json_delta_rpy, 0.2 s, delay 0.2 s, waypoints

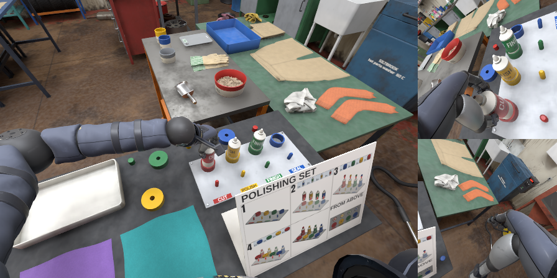R 291 -560 1262, 0 0 -100, 79 -61 0, 96, tips 15 -12 123, 21 106 124, 4 106 125, -13 107 122, -28 104 102. L 498 -43 971, 0 0 -100, -80 60 0, 38, tips 15 -19 124, 23 -72 125, 7 -72 125, -10 -43 56, -22 -42 51. Base. Head -6 51. Camera 126 -8 1503, 62 -6 -78, -10 -99 0

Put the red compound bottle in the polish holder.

{"right": {"position": {"x": -0.3, "y": 0.1, "z": 0.1}}, "left": {"position": {"x": -0.5, "y": 0.6, "z": -11.0}, "rotation": {"roll": 0.4, "pitch": -0.1, "yaw": 0.0}, "grip": 0.25, "thumb": {"thumb_x": 1.4, "thumb_y": -21.8, "thumb_z": -5.0}, "index": {"index_x": -0.8, "index_y": 11.3, "index_z": -2.9}, "middle": {"middle_x": -0.4, "middle_y": 11.4, "middle_z": -3.8}, "ring": {"ring_x": -0.1, "ring_y": -0.2, "ring_z": -0.1}, "little": {"little_x": 0.4, "little_y": 0.0, "little_z": -0.1}}}
